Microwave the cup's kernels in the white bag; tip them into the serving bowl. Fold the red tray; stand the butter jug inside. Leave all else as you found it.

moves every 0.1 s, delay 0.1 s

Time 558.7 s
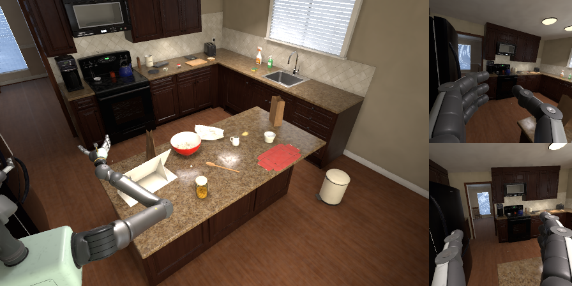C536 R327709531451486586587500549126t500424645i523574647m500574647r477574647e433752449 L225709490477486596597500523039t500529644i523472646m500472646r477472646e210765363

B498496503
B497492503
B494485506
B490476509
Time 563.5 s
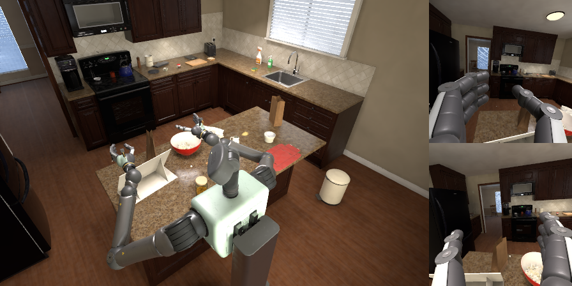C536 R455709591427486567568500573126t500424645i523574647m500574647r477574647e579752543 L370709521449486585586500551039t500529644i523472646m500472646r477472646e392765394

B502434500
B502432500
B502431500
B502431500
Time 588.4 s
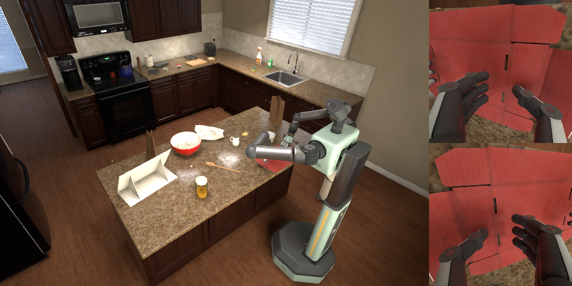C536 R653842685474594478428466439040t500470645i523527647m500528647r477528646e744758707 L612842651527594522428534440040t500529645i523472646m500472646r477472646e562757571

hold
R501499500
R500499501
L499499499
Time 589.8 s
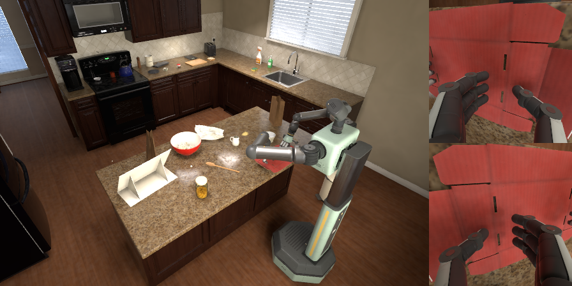C536 R653842686474594478428466439039t500471645i523527647m500528647r477528646e743759707 L612842651526594522428534440040t500529645i523472646m500472646r477472646e562758571

R484501499 L484501500
R480501499 L480502500
R478501499 L478501499t500501501
R478500499 L478500499t500503501
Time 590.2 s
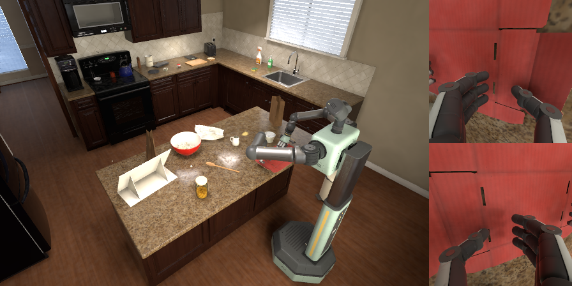C536 R645842686474594478428466439039t500471645i523527647m500528647r477528646e737759707 L604843651527594522428535440037t500527644i523472646m500472646r477472646e562757569

R481500499 L482501499
R485500499 L486501499t500504501
R490501498 L491501499
R494501499 L494501499
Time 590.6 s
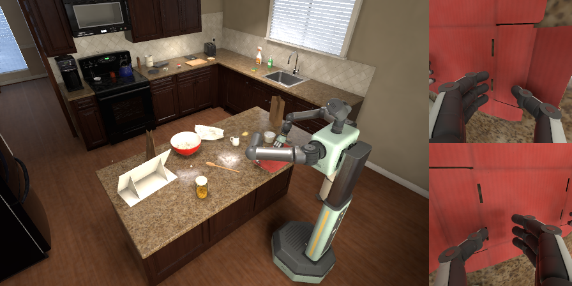C536 R638842686475594478428466439040t500470645i523527647m500528647r477528646e729760706 L597843651527594522428535440038t500527644i523472646m500472646r477472646e561756567

Lt500505501
R499500499
Lt500506501
Rt500501501 Lt500506502
R502491500 L499492497500500501500
R504475502500500501500 L497475495t500506502
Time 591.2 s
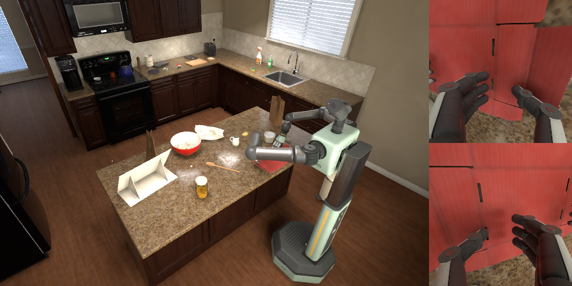C536 R637842686474594478428466439040t500470645i523527647m500528647r477528646e727760706 L596843651527594522428535440038t500528644i523472646m500472646r477472646e561756566

R509464507t500501500 L493463491499500501500t500501500
R516463511501500499500t500500499e514477503 L487462486t500498499
R521465515e515471503 L483465483499500501500t500497499
R521466517502500498500e515463503 L481465482499500502500
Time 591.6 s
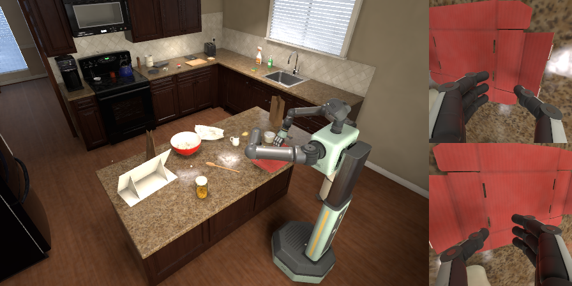C536 R640829689474594479428466439039t500471645i523527647m500528647r477528646e732753708 L592830647525594521427533440042t500532646i523472646m500472646r477472646e559750562

R515474512e510471500 L485474487e498480490
R507487505e503487500 L493488493
L499497499499500500500
R501501500 L501500500
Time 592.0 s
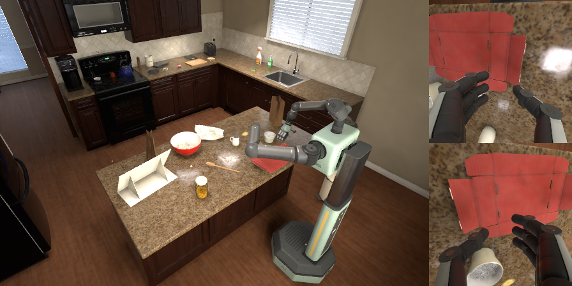C536 R647819694475595481427469439039t500471645i523527647m500528647r477528646e738741708 L585819642523595521427531439040t500530645i523472646m500472646r477472646e559742556

R501500500
hold
hold
R501499498
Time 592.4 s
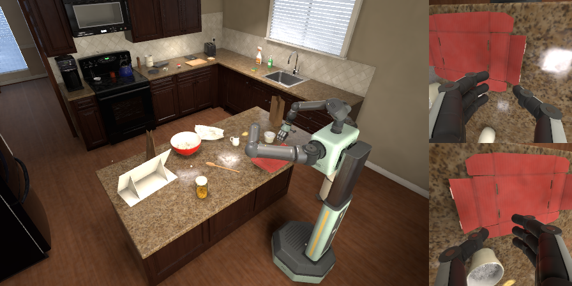C536 R647819694476595480427469439039t500471645i523527647m500528647r477528646e738742708 L585819642524595520427531439040t500530645i523472646m500472646r477472646e559742556

L502499499
R501499499
hold
hold
R510502486503488500500t500503500i500496500m500496500r500497500 L500502511496489501500t500496499i500503500m500503500r500503500e502496519
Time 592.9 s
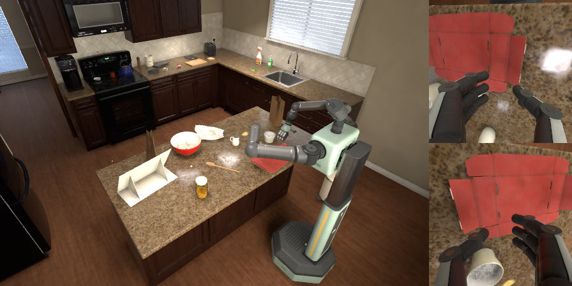C536 R647819694476595480427469439039t500471645i523527647m500528647r477528646e738741708 L586819642523595520427531439040t500530645i523472646m500472646r477472646e559742556

R520504473507477499500t500506500i500495500m500494500r500493500e499487499 L499505522493477501500t500492499i500506500m500507500r500506500e506490534
R524505469509474499500t500509500i500495500r500494500e498483499 L499505528492473501500t500495500i500509500m500510500r500509500e509487539
R524505469509473499500t500504500i500495500m500494500r500495500 L499505528492473502500t500496500i500504500m500504500r500504500e511488542
R523505468508473498500t500504500i500495500m500495500r500496500 L499505527492473502500t500496500i500504500m500504500r500504500e514487543
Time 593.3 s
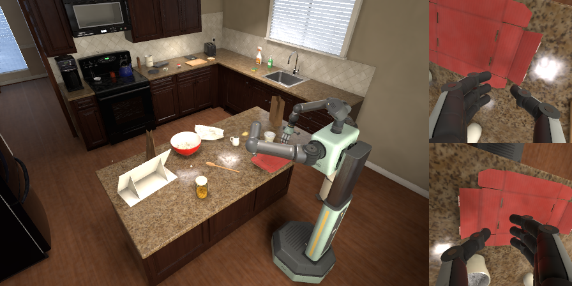C536 R653821685482597483446476419030t500475645i523523647m500523647r477523646e738737708 L585821650518597517446524419030t500525645i523477646m500478646r477477646e561739567

R522505469508474498500i500498500m500498500r500499500e489487498 L498505526492473502500t500496500i500503500r500503500e516490543
R520506469508474498500t500511497i500495499m500495498r500495499e485485498 L499506527492473501500t500499500i500499500m500501500r500499500e519496543
R515506469509473499500t500502500i500498500m500499500r500498500e479490498 L503507527492473501500t500494498i500503499m500503499r500503499e523495545
R504508469508473499500t500504499i500497499m500496499r500497499 L508508528492473501500t500499500i500501500m500501500r500501500e527497546
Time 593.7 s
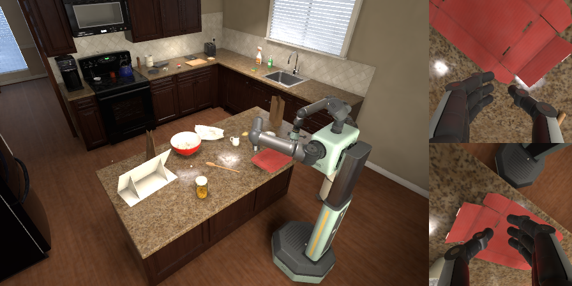C536 R663823672490599490482489402021t500480644i523519646m500518646r477519646e735732707 L584824662510599509483511402023t500522645i523481646m500481646r477481646e568735585

R492509471507473499500t500497502i500500501m500501501r500500501 L513508530493473501500t500498500i500501500r500501500e531499546
R481510472507474499500t500498501 L518511530493473501500t500492498i500503499m500504499r500503499e535505546
R474511472507474499500e442493483 L522511531494473502500t500486495i500507498m500508498r500507498e541506547
R472511472507473499500e442488477 L524513530494473502500t500501501i500499501m500500501r500499501e547512547
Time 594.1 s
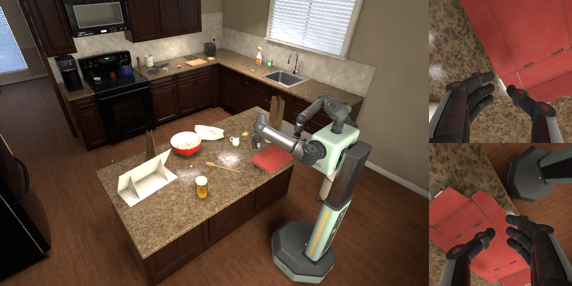C536 R660828660494600499523500403018t500481645i523518647m500517647r477518647e717731704 L589828676507600501524499403018t500518644i523482646m500483646r477482646e581734605

R472512472507474500500e446494475 L524513531494474501500i500498501m500497501r500498501
R473518473506478500500e451507475 L525519529495478500500m500495501
R476523475504484500500e460516478 L524524525496484501500i500499501r500499501e566532537
R485516484502492501500e478512488 L515515515498492501500
